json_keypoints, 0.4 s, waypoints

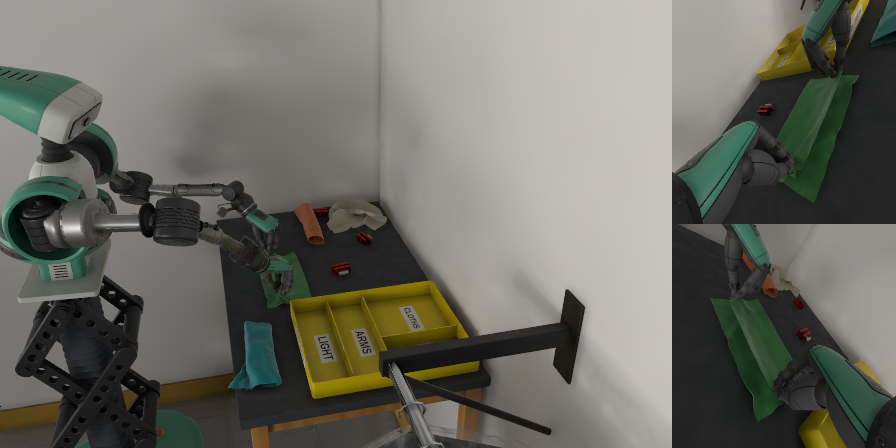R 520 -9 48, 6 6 -100, 78 62 9, 0, tips 15 42 125, 22 54 126, 4 53 126, -13 47 122, -27 49 109. L 518 206 51, 7 -5 -100, -82 57 -8, 0, tips 15 -42 125, 21 -49 125, 4 -50 127, -12 -47 122, -27 -49 109. Base. Camera 420 -1562 1069, 16 87 -47, 98 -19 -3
{"right": {"points": [513.0, -16.6, 167.6, 512.4, -15.2, 47.2, 527.9, -2.7, 48.9], "thumb": [14.8, 41.8, 125.1], "index": [21.6, 53.8, 126.3], "middle": [4.0, 52.5, 125.9], "ring": [-12.7, 47.0, 122.0], "little": [-27.2, 49.1, 109.5]}, "left": {"points": [509.8, 211.4, 170.6, 509.9, 211.6, 50.2, 526.3, 200.2, 51.8], "thumb": [15.3, -41.6, 125.4], "index": [21.2, -49.1, 125.3], "middle": [3.7, -50.2, 127.0], "ring": [-12.3, -46.8, 121.6], "little": [-27.5, -49.3, 109.3]}, "base": [0.0, 0.0, 0.000]}

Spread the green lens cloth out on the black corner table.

{"right": {"points": [509.3, -13.4, 150.4, 504.9, -15.6, 30.1, 520.0, -2.6, 31.0], "thumb": [17.2, 62.2, 117.1], "index": [20.2, 41.5, 121.5], "middle": [4.5, 46.0, 122.6], "ring": [-12.7, 47.8, 121.9], "little": [-27.1, 49.1, 109.5]}, "left": {"points": [505.2, 207.8, 153.6, 501.4, 211.2, 33.3, 517.2, 199.0, 34.1], "thumb": [17.3, -63.1, 117.0], "index": [20.1, -37.8, 120.1], "middle": [4.6, -41.1, 122.0], "ring": [-12.3, -46.7, 121.6], "little": [-27.5, -49.8, 109.2]}, "base": [-0.1, 0.0, 0.000]}
